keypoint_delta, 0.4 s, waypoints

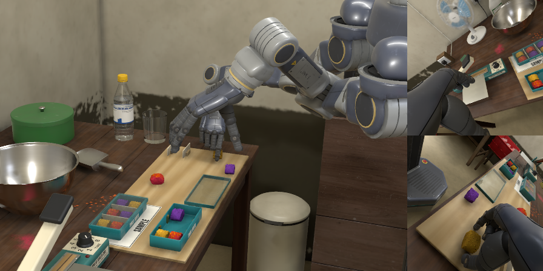R 59 768 1779, 0 100 0, -8 0 -100, 31, tips 15 15 125, 15 79 126, 7 44 74, -10 40 66, -21 39 59. L 17 468 1122, 0 100 0, 100 0 -7, 96, tips 15 12 123, 21 -106 124, 4 -106 125, -13 -107 122, -28 -104 102. Camera 793, 1 37 93, 100 -2 0

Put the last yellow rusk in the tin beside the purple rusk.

R500500500498500475502500526t500513499i500487499m500500498r500500499l500500499 L500500500500500500500500500
